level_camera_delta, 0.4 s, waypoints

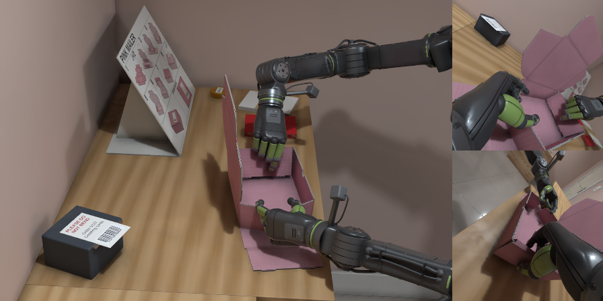R 126 827 1445, -13 99 -10, 8 -9 -99, 18, tips 15 18 125, 17 56 122, 6 46 64, -10 43 56, -22 41 51. L 125 801 1240, -12 17 98, 99 -3 13, 32, tips 14 -14 125, 15 -78 126, 6 -43 74, -10 -41 66, -22 -39 59. Base. Camera 872, 1 48 88, 100 -3 0

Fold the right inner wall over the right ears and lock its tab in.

R499495502486500499487t501519497i499500501m500497506r500497507l501498506 L500504501500500499499t496498498i498499500m500500500r500500499l500500500 B500500500
